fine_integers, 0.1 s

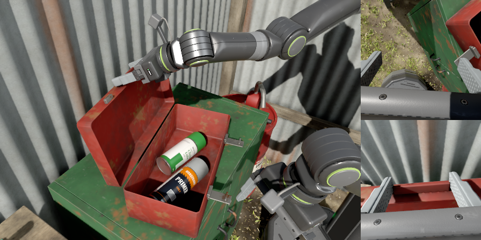R 853 -158 329, 75 -46 -47, -52 -85 0, 80. L 635 239 198, 25 -13 -96, 25 -95 19, 110. Camera 857 474 670, -18 -76 -63, -98 22 2
85318,-15779,32915,23895,-6698,14285,7989,63499,23944,19764,29312,4054,3440,11000

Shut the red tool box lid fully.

84460,-15223,33274,24573,-6871,13355,6969,63446,23964,19776,29313,4055,3463,11000
